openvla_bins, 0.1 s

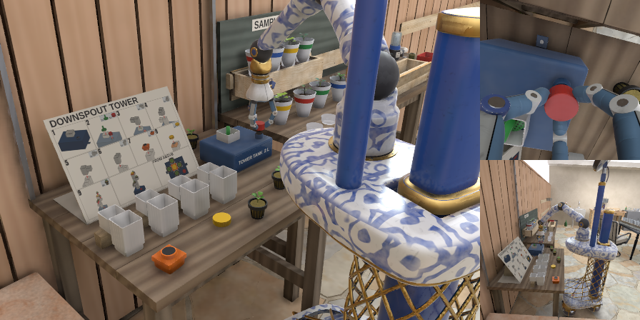R 65 -125 1562, -1 90 45, 50 39 -77, 30, tips 0 -21 145, 21 12 146, -20 12 146. Base. Camera 710, 0 -90 -45

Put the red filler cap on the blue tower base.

128 131 129 128 128 128 28 128 128 128 128 128 128 128 128 128 128 128 128
